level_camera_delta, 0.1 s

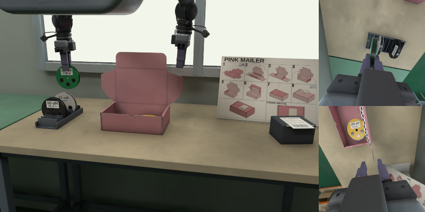R 87 178 1213, -8 100 2, 20 0 98, 34. L -420 213 1340, 2 100 0, -16 0 -99, 14. Base. Camera 1285, 0 28 96, 100 0 0

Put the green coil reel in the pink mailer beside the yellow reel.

R500500500500500500500 L519494472493479492494 B500500500
